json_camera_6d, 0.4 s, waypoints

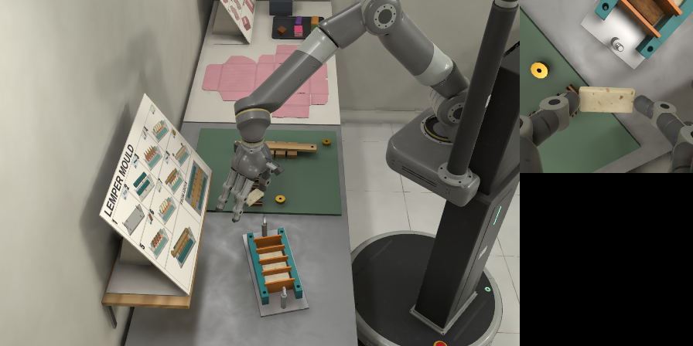R -20 57 1609, 0 75 67, -68 49 -55, 61, tips 0 -43 175, 30 100 173, 0 42 178, -30 104 173. Base. Camera 1269, -2 -74 -68
{"arm": {"position": [-0.020, 0.057, 1.609], "rotation": [0.738, 0.451, -0.503, -0.675, 0.489, -0.552], "gripper": 0.061, "thumb": [0.000, -0.043, 0.175], "index": [0.030, 0.100, 0.173], "middle": [0.000, 0.042, 0.178], "ring": [-0.030, 0.104, 0.173]}, "base": [0.000, 0.000, 0.000]}

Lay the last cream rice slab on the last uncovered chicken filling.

{"arm": {"position": [0.017, 0.133, 1.555], "rotation": [0.280, 0.649, -0.708, -0.960, 0.187, -0.208], "gripper": 0.046, "thumb": [0.000, -0.038, 0.175], "index": [0.030, 0.101, 0.173], "middle": [0.000, 0.035, 0.177], "ring": [-0.030, 0.111, 0.168]}, "base": [0.000, 0.000, 0.000]}
